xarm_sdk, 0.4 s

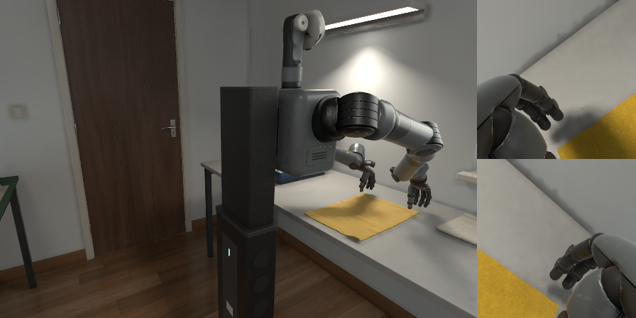R 734 -72 42, -6 0 -100, 99 10 -6, 57, tips 16 10 124, 27 84 125, 6 84 125, -16 84 121. L 708 159 48, -5 -1 -100, -99 -12 5, 58, tips 17 -10 124, 27 -84 125, 6 -84 125, -16 -84 121. Base. Camera -527 -699 561, 47 84 -26, 87 -49 0
right.set_servo_cartesian([734.3, -72.5, 41.7, -176.5, -0.2, 95.7])
right.set_gripper_position(504)
right.move_thumb(16.4, 10.1, 123.7)
right.move_index(26.9, 83.5, 124.6)
right.move_middle(5.6, 83.6, 124.5)
right.move_ring(-15.9, 84.2, 121.1)
left.set_servo_cartesian([708.2, 159.3, 48.4, 177.2, -0.5, -83.2])
left.set_gripper_position(512)
left.move_thumb(17.1, -9.7, 123.7)
left.move_index(26.9, -83.9, 125.0)
left.move_middle(5.6, -84.0, 124.8)
left.move_ring(-15.9, -84.4, 121.4)
base.move(0.0, 0.0, 0.0)

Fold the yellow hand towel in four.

right.set_servo_cartesian([731.0, -72.0, 21.2, -176.6, -0.2, 96.0])
right.set_gripper_position(506)
right.move_thumb(16.5, 9.9, 123.7)
right.move_index(26.8, 83.7, 124.6)
right.move_middle(5.6, 83.8, 124.6)
right.move_ring(-15.8, 83.8, 121.2)
left.set_servo_cartesian([702.3, 160.7, 24.1, 177.2, -0.6, -82.5])
left.set_gripper_position(514)
left.move_thumb(17.2, -9.4, 123.7)
left.move_index(27.3, -83.2, 125.0)
left.move_middle(5.6, -83.4, 124.8)
left.move_ring(-15.8, -84.6, 121.4)
base.move(-0.1, 0.0, 0.0)
